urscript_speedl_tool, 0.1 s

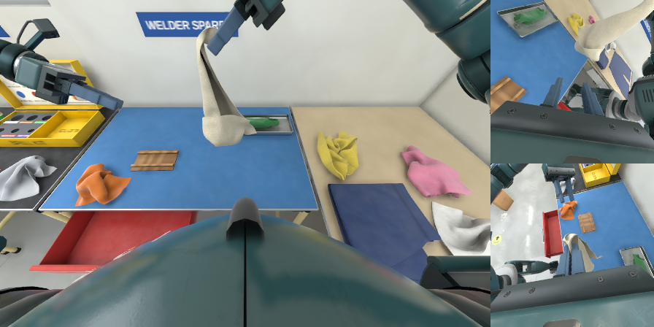R -51 95 343, -72 70 1, 1 0 100, 2. L -304 209 344, 81 58 6, 37 -44 -82, 37. Base. Head 0 52. Camera 1337, 0 78 62, 100 0 0

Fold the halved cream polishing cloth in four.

speedl(in_tool([0.000, 0.000, 0.000, 0.00, 0.00, 0.00]), a=5) # right
rq_move(248) # right
speedl(in_tool([-0.060, -0.045, 0.063, -0.09, 0.17, 0.54]), a=5) # left
rq_move(170) # left
set_base([0.000, 0.000, 0.00])
set_head([0.00, 0.00])
